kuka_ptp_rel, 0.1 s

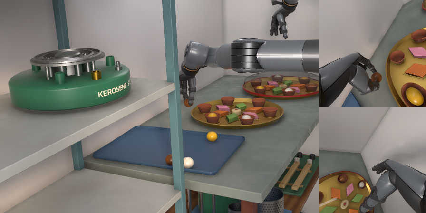R joints 68 79 -41 64 -118 83 -143, 657 -489 248, -1 1 -100, 77 -64 -2, 96, tips 17 -13 122, 29 106 123, 6 107 125, -18 107 121. L joints 83 49 -83 79 76 -46 32, 741 114 87, 0 0 -100, -92 39 0, 14, tips 17 -24 123, 25 -66 125, 6 -44 69, -13 -41 62. Torso joints 605. Base. Camera -270 1459 568, 62 -73 -29, -77 -63 -7

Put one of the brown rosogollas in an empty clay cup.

L: PTP_REL {A1 0.60, A2 -3.16, A3 -0.14, A4 -1.39, A5 -2.00, A6 -1.15, A7 3.58}
L: GRIP(0.0)
